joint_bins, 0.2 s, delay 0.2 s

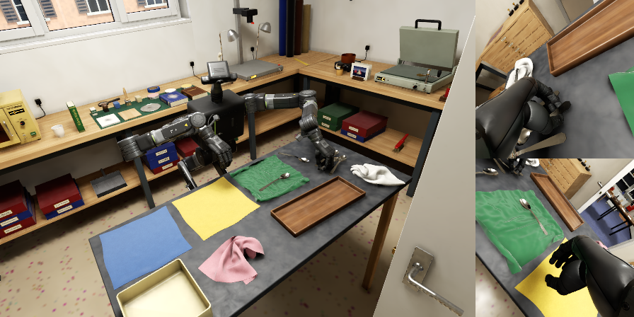R joints 123 68 -84 138 87 -79 53, 385 -195 116, 0 0 -100, 94 33 0, 21, tips 15 29 124, 21 64 125, 4 65 125, -12 65 121, -28 66 110. L joints 106 44 -94 95 62 -72 64, 621 211 18, 0 0 -100, -99 -13 0, 9, tips 15 -32 125, 24 -56 125, 7 -57 125, -10 -41 59, -22 -41 54. Torso joints 176. Base. Camera 1319 -738 823, -70 46 -54, 59 80 -8

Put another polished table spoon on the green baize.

128 128 128 128 128 128 128 54 128 128 128 128 128 128 128 128 128 128 128 128 128 128 128 130 121 125 126 128 127 133 0 128 128 128 128 128 128 128 128 128 128 128 128 128 128 128 128 128 128 128
